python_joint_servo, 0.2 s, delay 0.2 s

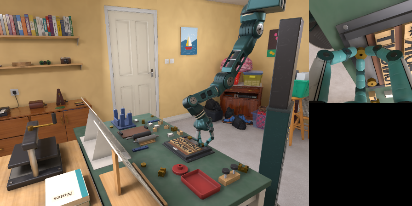R joints -69 30 47 29 -105 49, 177 392 36, 1 -1 -100, 93 37 0, 19, tips 0 -17 151, 16 9 151, -15 9 150. Torso joints 840. Base. Camera -231 1276 526, 62 -74 -26, -77 -64 -3
arm.servo_j([-1.207, 0.529, 0.826, 0.503, -1.836, 0.850])
arm.gripper.move(0.019)
arm.move_thumb(0.000, -0.017, 0.151)
arm.move_index(0.016, 0.009, 0.151)
arm.move_middle(-0.015, 0.009, 0.150)
torso.move(0.840)
base.move(0.000, 0.000, 0.000)

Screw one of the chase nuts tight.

arm.servo_j([-1.160, 0.308, 1.194, 0.698, -1.469, 1.592])
arm.gripper.move(0.004)
arm.move_thumb(0.000, -0.008, 0.147)
arm.move_index(0.003, 0.002, 0.144)
arm.move_middle(-0.004, 0.002, 0.144)
